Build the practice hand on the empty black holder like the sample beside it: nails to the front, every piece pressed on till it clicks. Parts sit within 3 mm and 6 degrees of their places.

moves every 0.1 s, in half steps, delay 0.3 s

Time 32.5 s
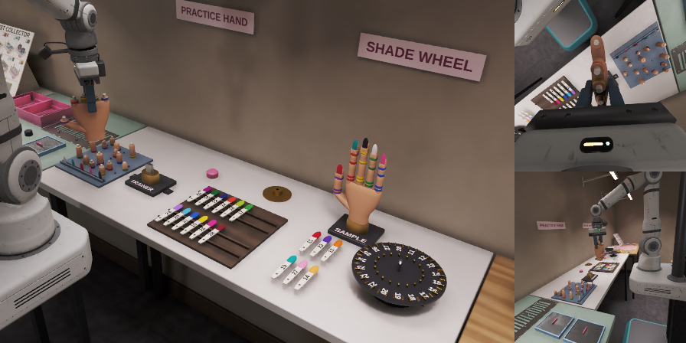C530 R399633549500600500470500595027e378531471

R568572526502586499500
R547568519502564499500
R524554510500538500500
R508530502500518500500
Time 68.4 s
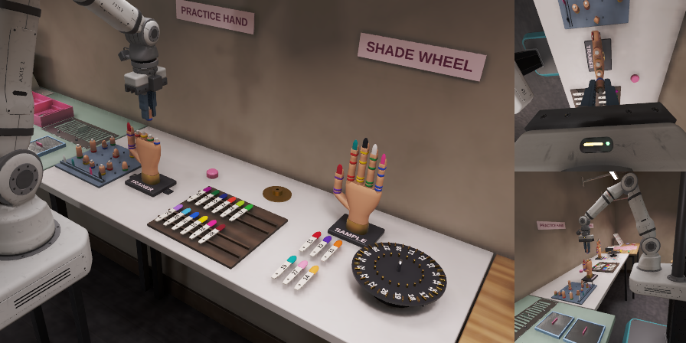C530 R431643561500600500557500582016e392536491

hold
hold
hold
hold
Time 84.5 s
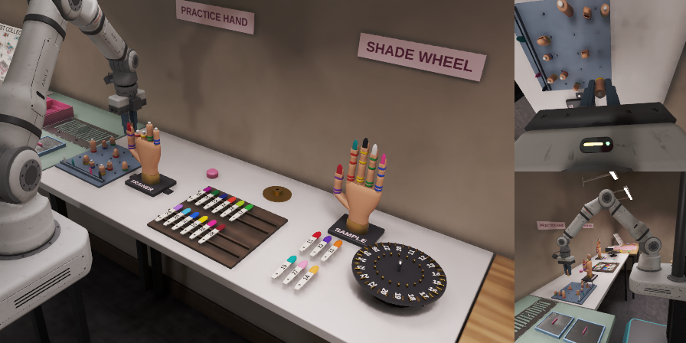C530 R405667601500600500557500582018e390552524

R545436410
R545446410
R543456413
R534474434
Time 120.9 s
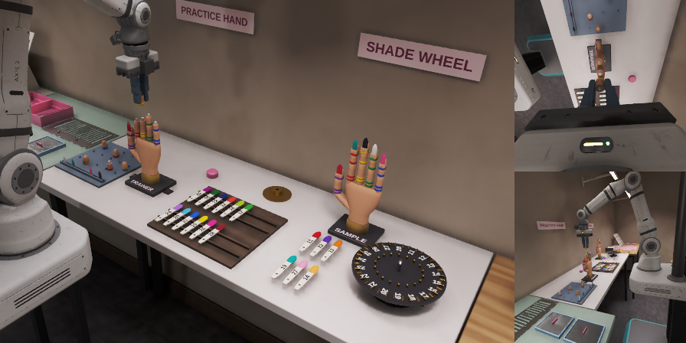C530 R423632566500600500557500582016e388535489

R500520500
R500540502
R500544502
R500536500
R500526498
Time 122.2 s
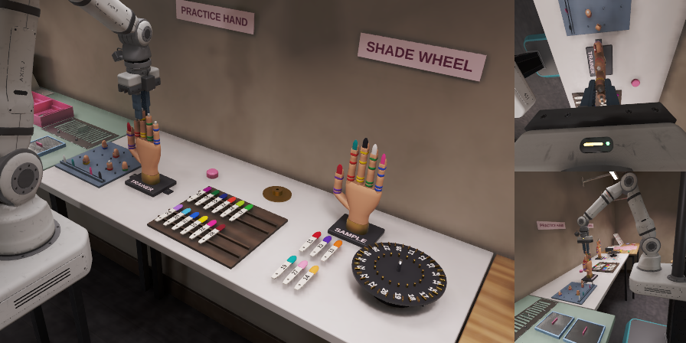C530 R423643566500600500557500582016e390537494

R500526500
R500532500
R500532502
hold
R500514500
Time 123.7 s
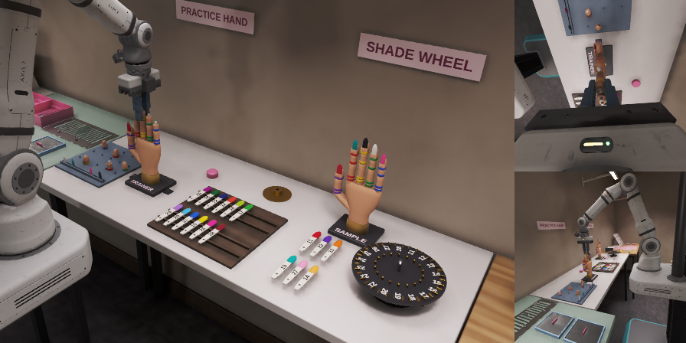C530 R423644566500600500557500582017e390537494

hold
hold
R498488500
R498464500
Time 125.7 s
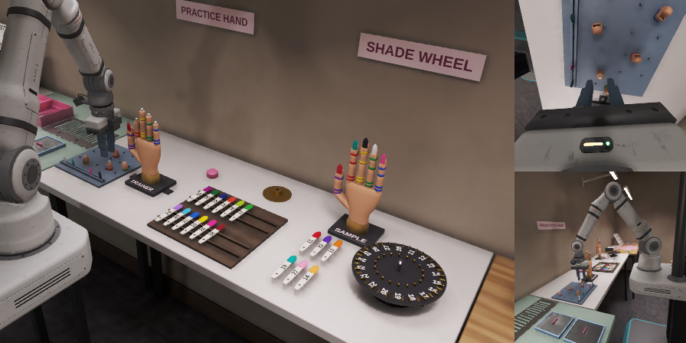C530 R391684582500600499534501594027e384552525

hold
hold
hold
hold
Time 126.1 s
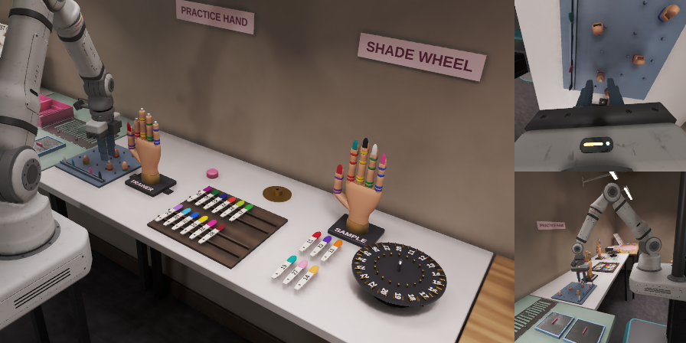C530 R391684581500600500534500594027e384552525

R502514500
R502528500
R502536500
R500534500
R500524500
R500512500502500500473
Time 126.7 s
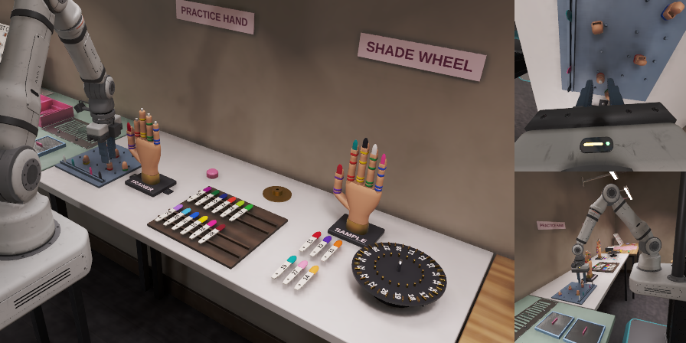C530 R391688582500600500534500594027e385555528

R500504500
R500500500500500500500
R500500500
R500496500
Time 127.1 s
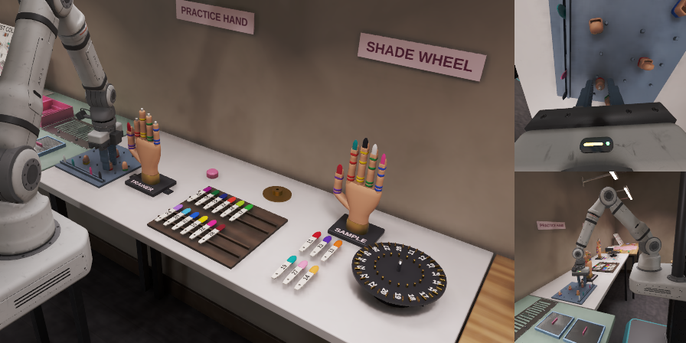C530 R391693581500600500534500594019e385556530

R500470500
R500440500
R503404497500502500500
R510380494500508500500
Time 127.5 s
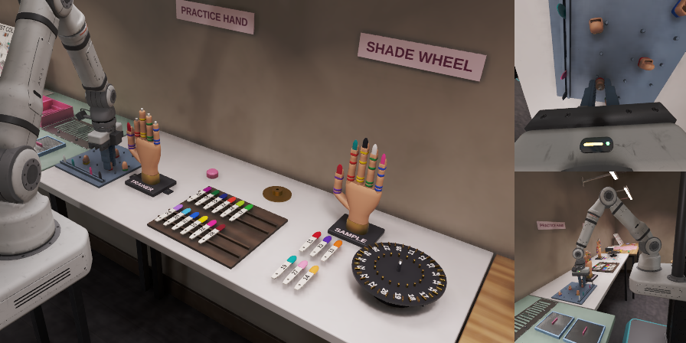C530 R391692581500600500534500594016e385555529

R523370489500514500500
R537372482498518500500
R553380475498520500500
R566388470500520500500
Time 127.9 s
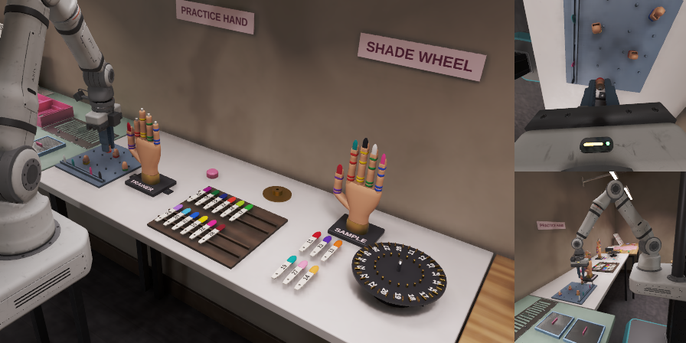C530 R392670581500600501537499593016e384544513

R578400465500520500500
R580414463498518500500
R566444470498512500500
R548470480
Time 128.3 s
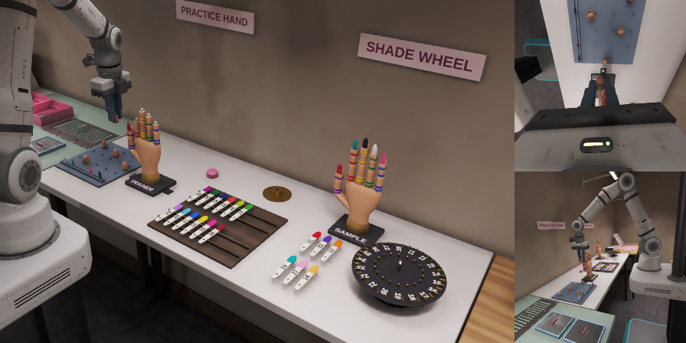C530 R405645575500600501550499586016e385537496

R525490489
hold
R500500500
R498500501500502500500
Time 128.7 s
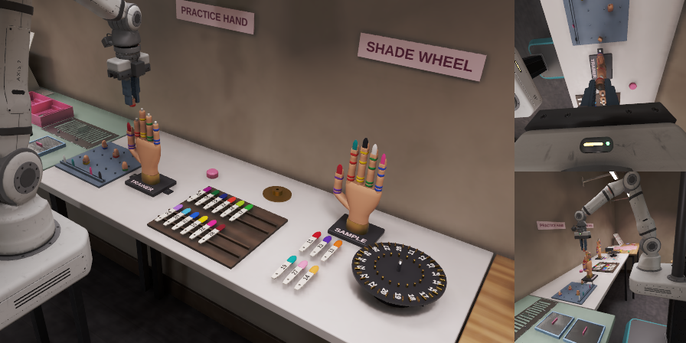C530 R417634570500600500557500582016e387536491

hold
R500500500
hold
hold
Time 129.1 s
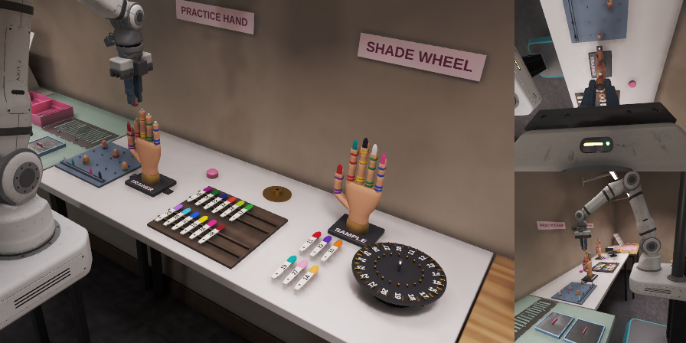C530 R418634570500600500557500582016e387536491

hold
R502520500
R502540500
R502544500
R500534500
R500526498
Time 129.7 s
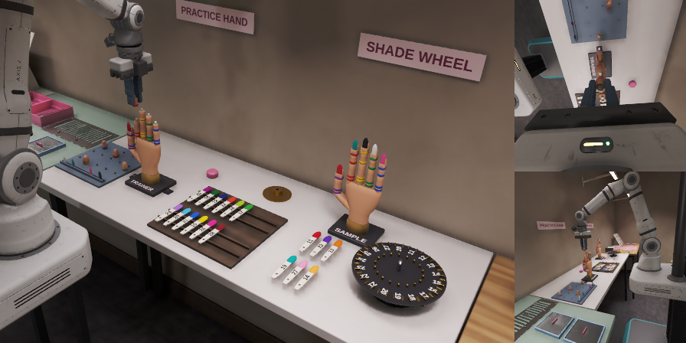C530 R418637570500600500557500582016e388536493

R500522498
R500514500
R500508500
hold
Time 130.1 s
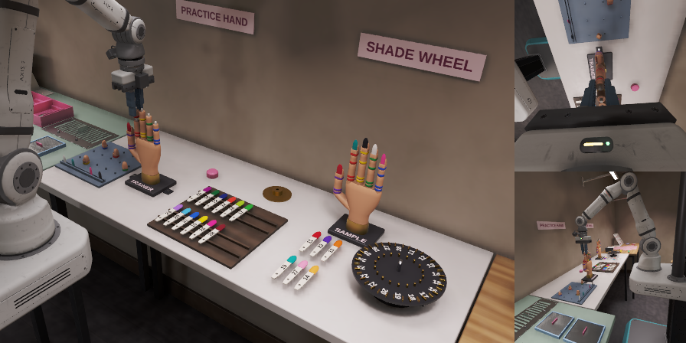C530 R418644570500600500557500582016e389537496

hold
R500512500
R500520500
R500528500
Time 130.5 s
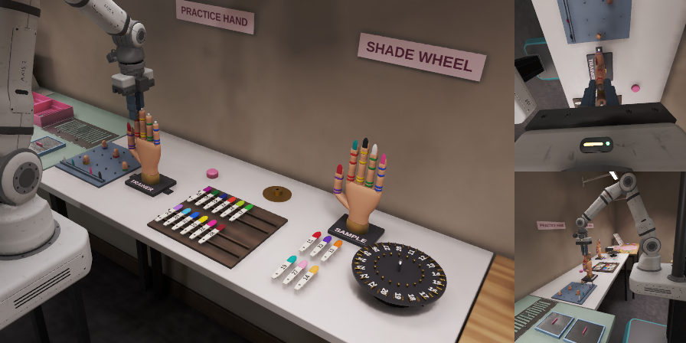C530 R418645570500600500557500582016e389537496

R500534500
R500534500
R500528500
R500514500
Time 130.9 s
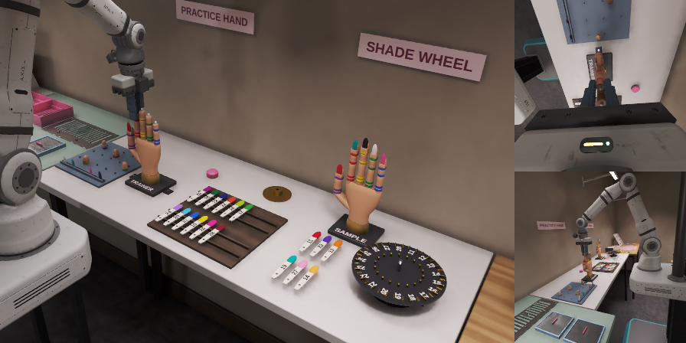C530 R418646570500600501557499582016e389537497

R500500500
R500494500
R500490500
R500488500
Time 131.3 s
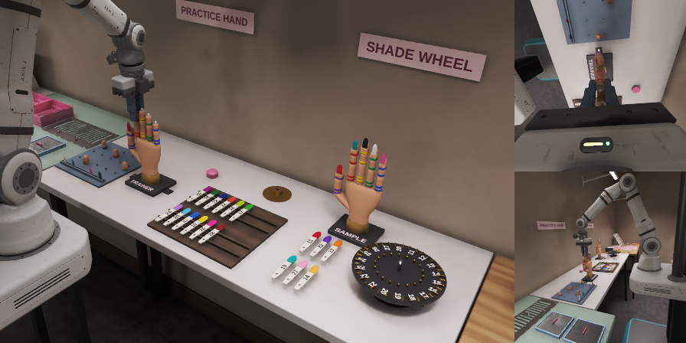C530 R418646570500600500557500582016e389538497

hold
hold
R500488500500500500511
hold
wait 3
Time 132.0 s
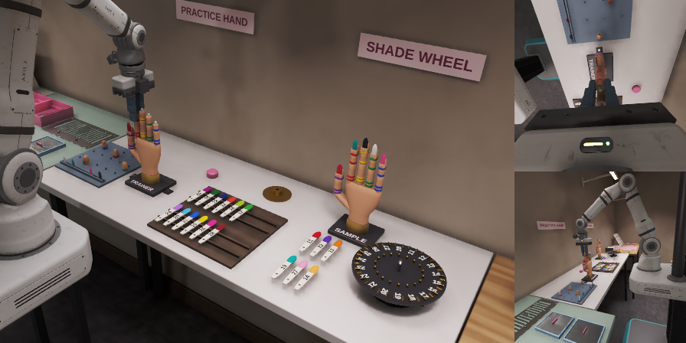C530 R418646570500600500557501582016e389538497

hold
R498486500500496500500
R496458501500490500500
R484442517500482500500
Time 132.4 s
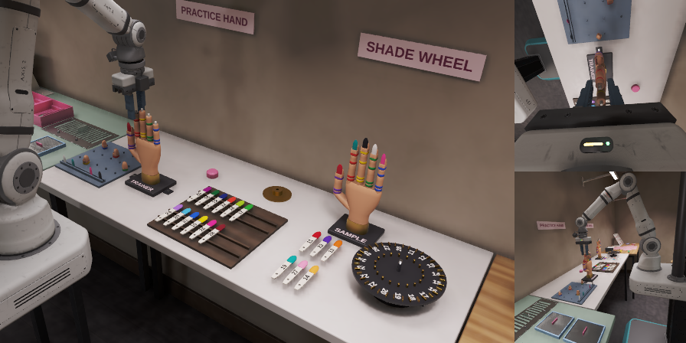C530 R418645570500600500557500582027e389537496

R464442541500474500500
R446472566500464500500
R435520579500454500500
R429562584500448500500
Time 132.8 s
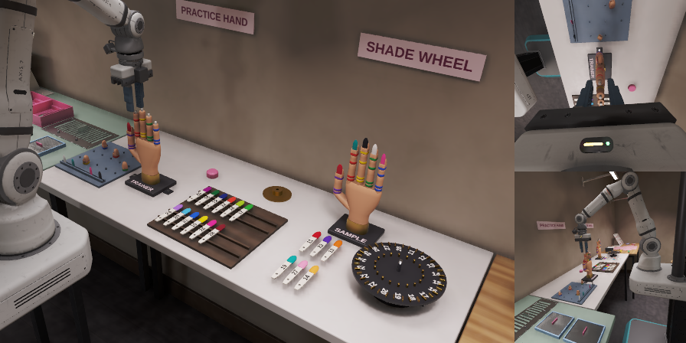C530 R416636572500600500549500587027e387536494

R432582581500444500500
R435590575500440500500
R439594570500440500500
R441598569500442500500
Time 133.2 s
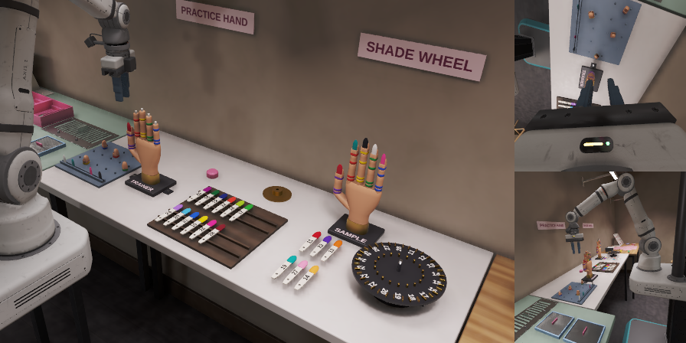C530 R401642589500600500516500599027e385543510

R444600567502444500500
R446600566502450500500
R449600560502458500500
R460588550501468502500
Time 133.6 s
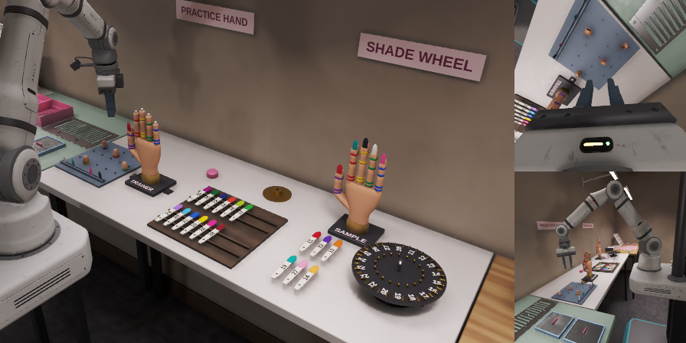C530 R388662604501600499473501596027e381555528

R472566534501480502500
R483538519500490500500
R494516507
R500504502
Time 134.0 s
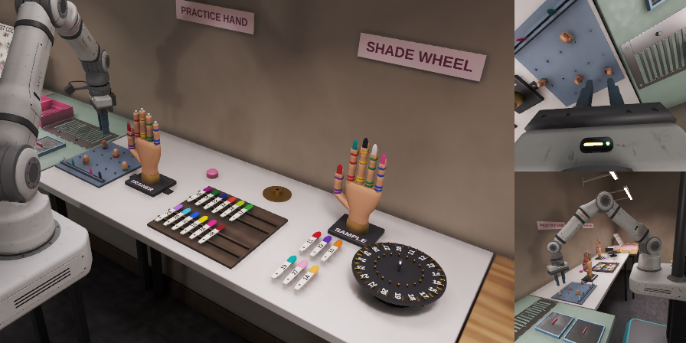C530 R378681616500600500447500585027e377568542

R502498500502500500500
hold
hold
R500500498
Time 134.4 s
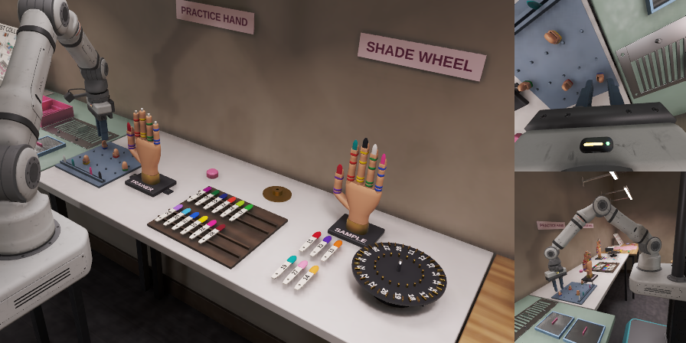C530 R377685617500600500445500583027e377570543

hold
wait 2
R500526500500498500500
R500548500500496500500
R500544500
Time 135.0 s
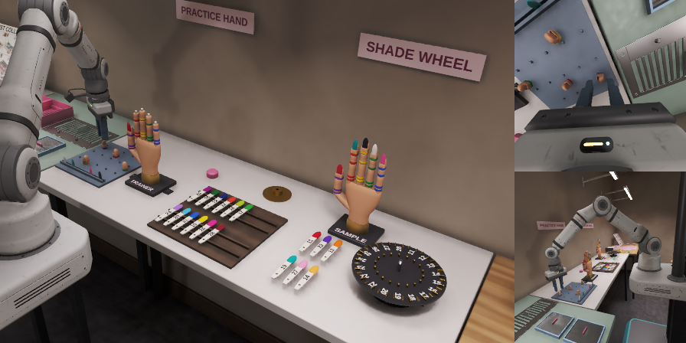C530 R377685617500600500444500583027e377569543

R500522498500500500473
R500506498
hold
hold
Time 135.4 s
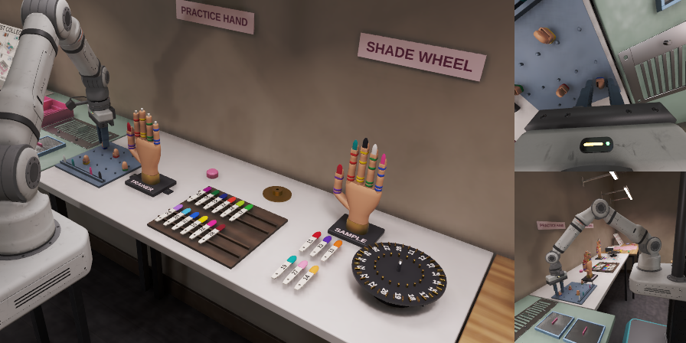C530 R377692617500600500443500582027e377574546

R500500500
hold
R500496500
R500476500
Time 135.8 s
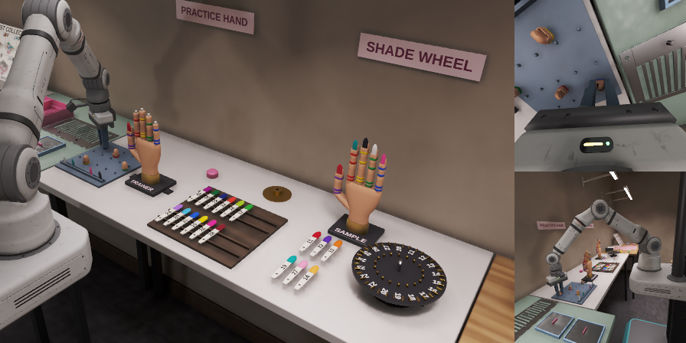C530 R377693617500600500443500582016e377574546

R505450495500502500500
R522422476500512500500
R541408456500522500500
R557402441500532500500
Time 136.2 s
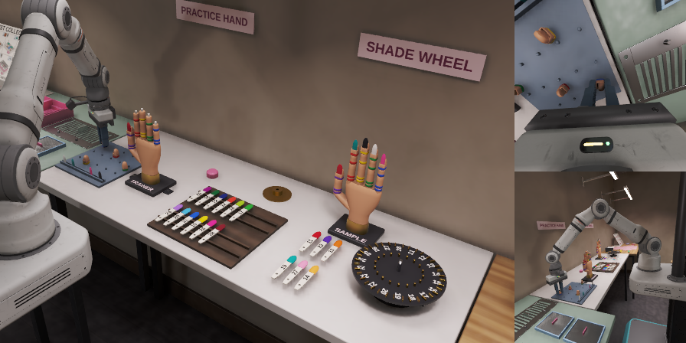C530 R377688617500600500444500583016e377571544

R563404432498540500500
R566406429498546500500
R568408425500550500500
R571412424500552500500
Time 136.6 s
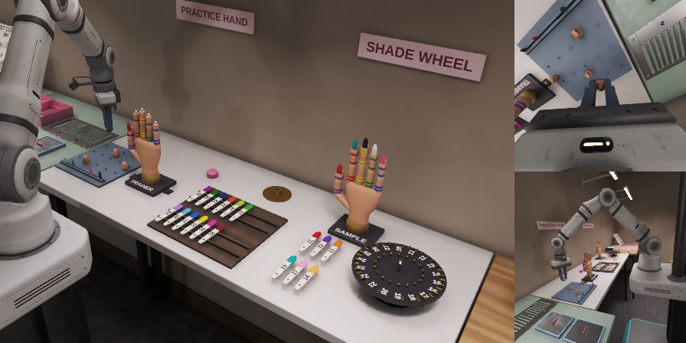C530 R388668606500600500464500593016e382555529

R573414424498554500500
R575416425498556500500
R576420421498556500500
R577424417498552500500
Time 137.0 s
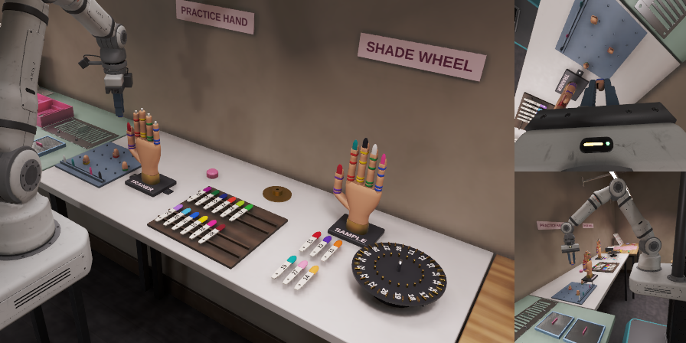C530 R403648590500600501501499600016e387543511

R579430418498548500500
R581444416500542500500
R580462418500536500500
R559498438498526500500
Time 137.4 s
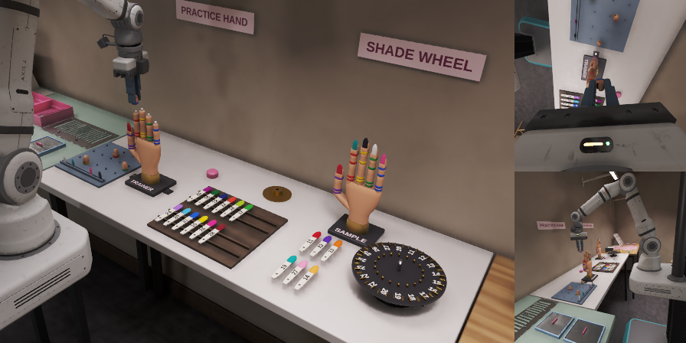C530 R420632573500600500539500592016e388536493

R534528467498516500500
R515528489
R505510497
hold
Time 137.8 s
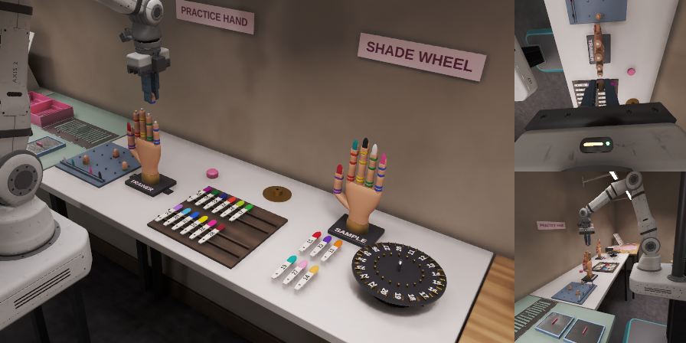C530 R433630560499600500556500583016e389535486

hold
hold
hold
hold
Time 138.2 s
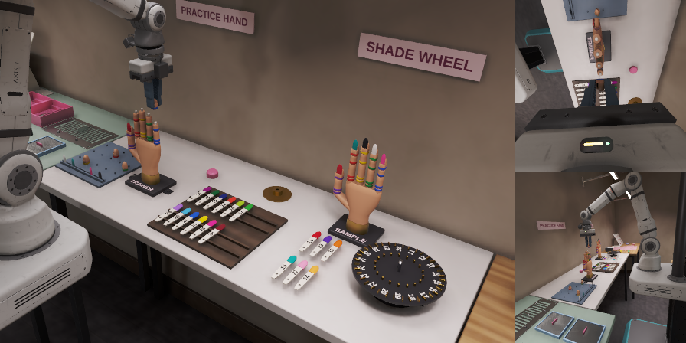C530 R433632559500600500557500582016e390535487

R500520500
R500540500
R500544500
R500532500
R500524498
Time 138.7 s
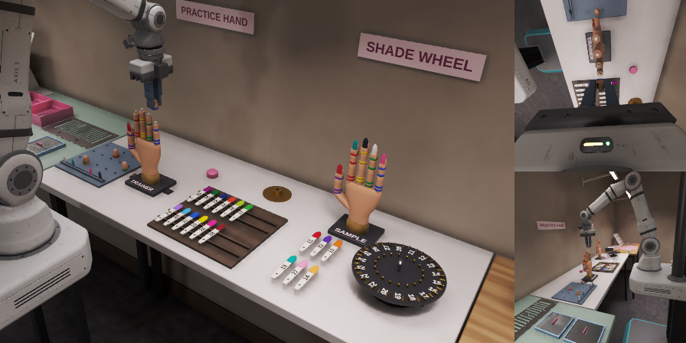C530 R433635559500600500557500582016e391535488

R500518500
R500514500
R500512500
R500512500
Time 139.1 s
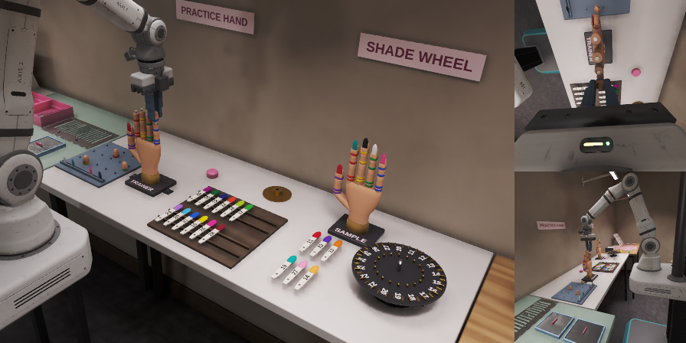C530 R433641559500600500557500582016e392536490

hold
hold
R500516500
R500524500
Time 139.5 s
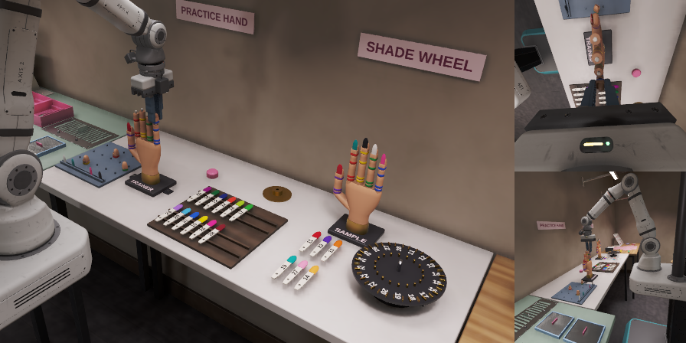C530 R433642559500600500557500582016e392536491

R500526500
R500528500
R500530500
R500528500
R500518500
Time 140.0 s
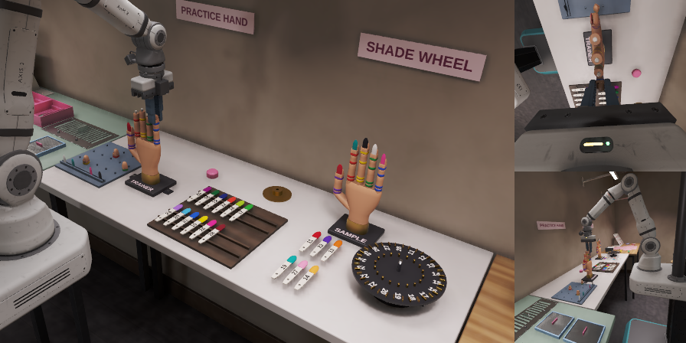C530 R433643559500600501557499582016e393536491

R500508500
R500504500
hold
hold
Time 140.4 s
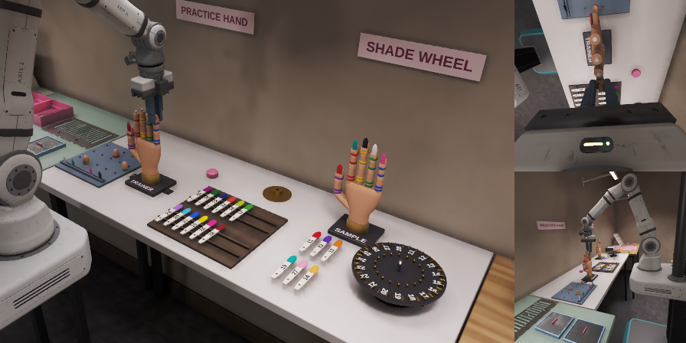C530 R433643559500600501557499582016e392536491

R500504500500500500511
hold
hold
hold
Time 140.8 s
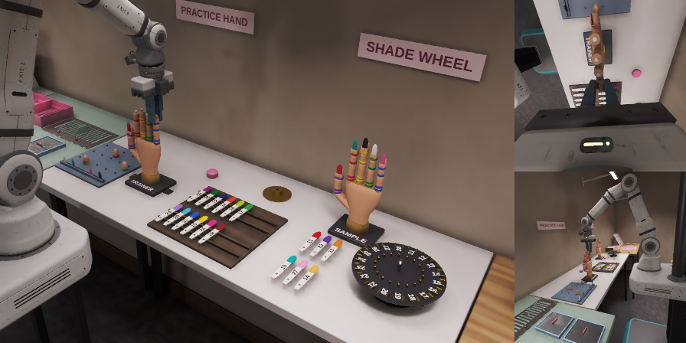C530 R433643559500600500557500582016e392536491

R500486498
R500464500
R488442509499488498500
R464430524494468490500
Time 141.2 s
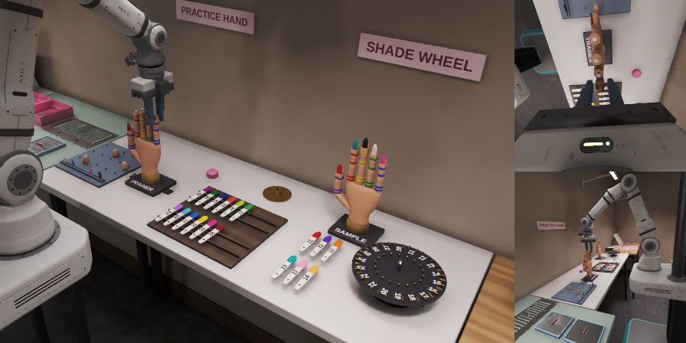C530 R433643559500600500557500582027e392536491

R441444544493446486500
R421478560494430482500
R413516566495420478500
R413540566497418477500
